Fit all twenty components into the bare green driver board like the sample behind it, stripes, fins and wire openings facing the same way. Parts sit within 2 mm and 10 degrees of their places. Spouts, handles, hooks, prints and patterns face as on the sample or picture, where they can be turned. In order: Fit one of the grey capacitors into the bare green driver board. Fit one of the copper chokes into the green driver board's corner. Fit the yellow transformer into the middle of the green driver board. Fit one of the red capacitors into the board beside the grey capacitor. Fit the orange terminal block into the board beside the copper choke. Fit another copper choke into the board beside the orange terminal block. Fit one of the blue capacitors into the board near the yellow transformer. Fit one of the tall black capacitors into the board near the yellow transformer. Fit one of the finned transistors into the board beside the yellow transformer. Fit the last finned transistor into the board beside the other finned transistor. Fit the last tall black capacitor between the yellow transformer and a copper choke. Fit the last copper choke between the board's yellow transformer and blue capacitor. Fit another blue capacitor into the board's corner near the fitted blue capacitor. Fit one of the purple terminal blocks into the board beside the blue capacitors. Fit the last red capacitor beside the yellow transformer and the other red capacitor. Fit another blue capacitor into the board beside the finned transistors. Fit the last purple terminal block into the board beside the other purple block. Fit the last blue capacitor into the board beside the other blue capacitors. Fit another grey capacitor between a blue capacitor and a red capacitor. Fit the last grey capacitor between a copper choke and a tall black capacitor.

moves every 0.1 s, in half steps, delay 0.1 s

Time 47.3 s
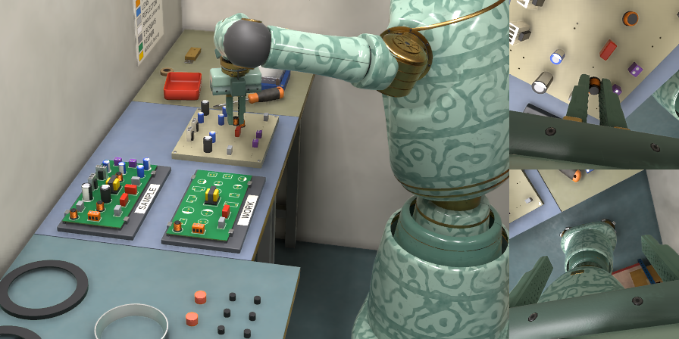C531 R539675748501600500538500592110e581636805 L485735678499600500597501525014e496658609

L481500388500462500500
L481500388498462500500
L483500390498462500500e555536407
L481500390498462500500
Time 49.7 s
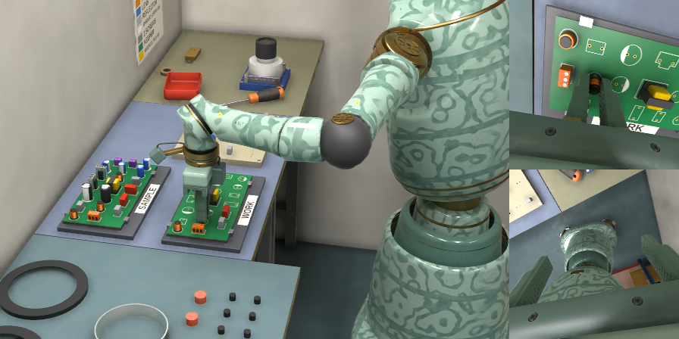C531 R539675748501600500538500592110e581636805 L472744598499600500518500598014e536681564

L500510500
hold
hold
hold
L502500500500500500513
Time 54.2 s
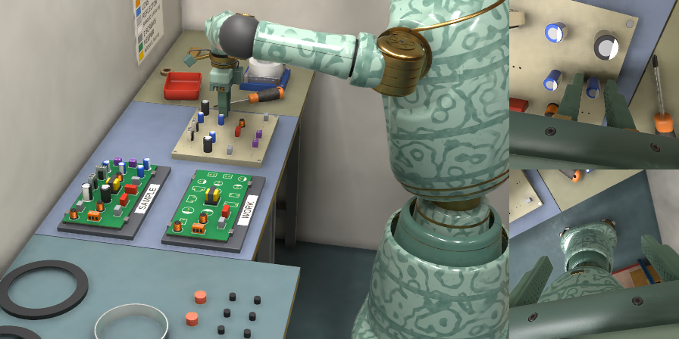C531 R539675748501600500538500592110e581636805 L479746718500600500520500598027e491668649

hold
L502498498500500502474
hold
hold
hold
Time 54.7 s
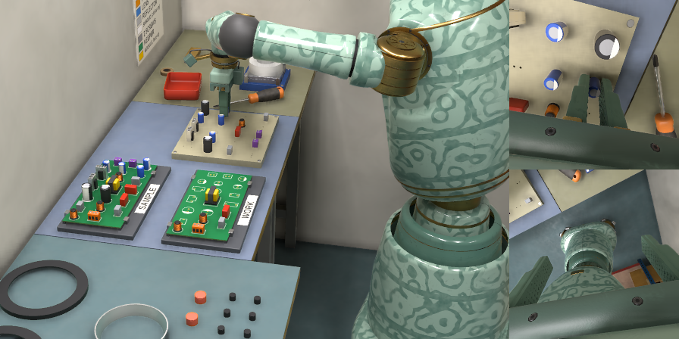C531 R539675748501600500538500592110e581636805 L479746718499600500520500598014e491668649

L500492500
L500480500500502500500
L501464492500514500500
L502450476500532500500
L500448454500552498500
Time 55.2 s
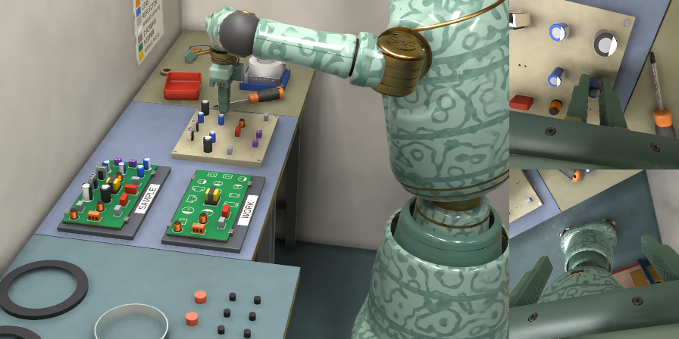C531 R539675748501600500538500592110e581636805 L479740717499600500527500596014e491664646

L501460432500568498500
L500476420500578500500
L500488414500584500500
L501494412498584500500
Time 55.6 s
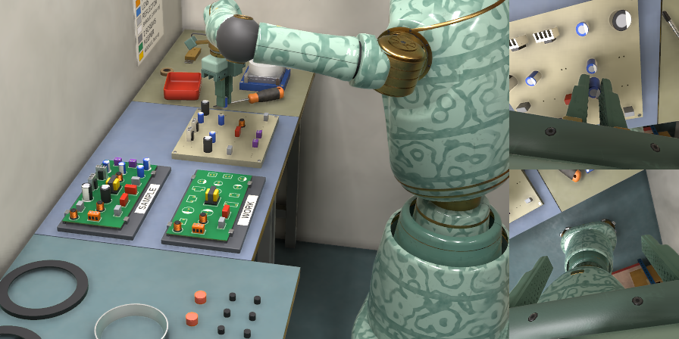C531 R539675748501600500538500592110e581636805 L479733702499600501571500570014e490665628

L501498412498582500500
L501500412498582500500
L501500412498584500500e522518416
L501500412498584500500e528516418
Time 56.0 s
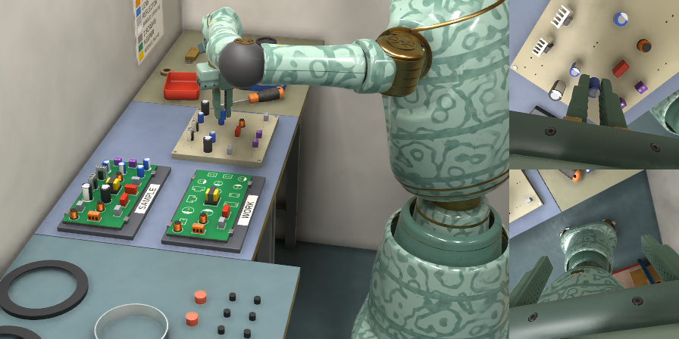C531 R539675748501600500538500592110e581636805 L479733683499600501599501516014e494670609

L501500410498584500500
L501500412498582500500
L501500412498582500500
L501500412500582500500
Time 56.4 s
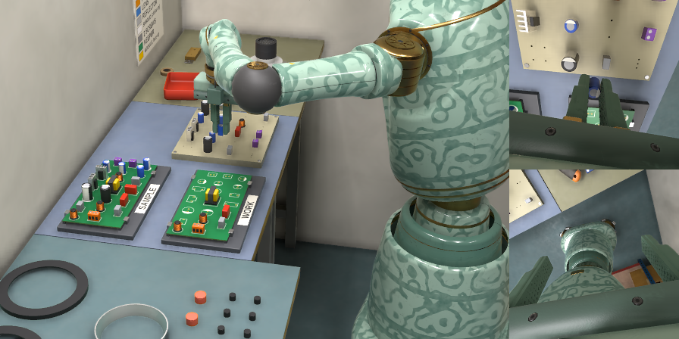C531 R539675748501600500538500592110e581636805 L479733664499600500589501455014e502674592

L501504412500584500500
L500506416498584500500
L499510424498582500500
L500514438500582500500
